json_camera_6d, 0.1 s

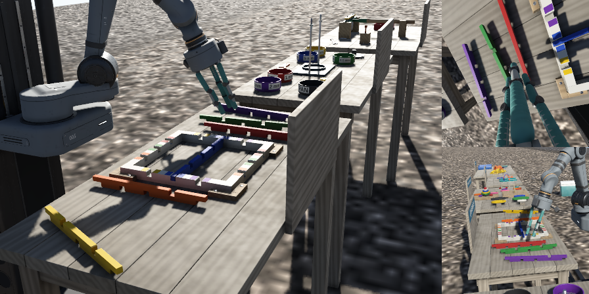R 21 -124 1471, 43 85 31, -10 39 -92, 32. Base. Camera 492, -2 -93 -36
{"arm": {"position": [0.021, -0.124, 1.471], "rotation": [0.896, -0.366, -0.251, -0.099, 0.387, -0.917], "gripper": 0.032}, "base": [0.000, 0.000, 0.000]}

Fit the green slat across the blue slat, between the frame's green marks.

{"arm": {"position": [0.028, -0.128, 1.507], "rotation": [0.851, -0.311, -0.424, -0.312, 0.349, -0.883], "gripper": 0.032}, "base": [0.000, 0.000, 0.000]}
